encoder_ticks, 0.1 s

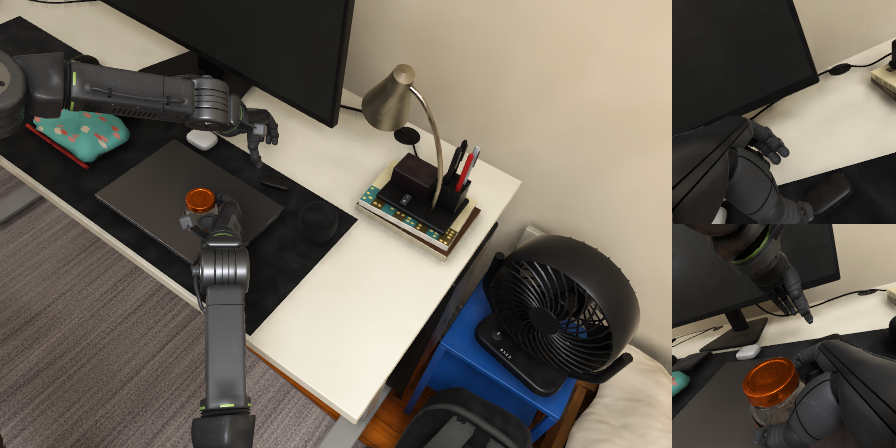R joints 30 12 -39 93 -146 42 -115, 569 76 53, 5 86 -50, 100 -5 0, 52, tips 14 8 104, 18 71 105, 3 73 105, -10 71 102, -23 68 92. L joints 95 10 -119 52 77 -42 78, 735 68 85, 10 -22 -97, -96 -28 -4, 50, tips 13 -8 105, 17 -71 105, 4 -71 105, -11 -71 102, -23 -70 93. Torso joints 626. Camera 133 -420 824, 56 30 -77, 57 -81 11
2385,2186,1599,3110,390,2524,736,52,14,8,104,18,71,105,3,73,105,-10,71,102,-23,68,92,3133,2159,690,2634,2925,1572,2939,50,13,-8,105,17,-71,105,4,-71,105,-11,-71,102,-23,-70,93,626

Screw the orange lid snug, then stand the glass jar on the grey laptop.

2385,2186,1599,3109,391,2524,736,40,14,7,104,18,72,105,3,74,105,-10,72,102,-23,68,92,3103,2119,693,2576,2924,1573,2940,44,13,-9,105,17,-69,105,4,-69,105,-11,-70,102,-24,-74,92,626
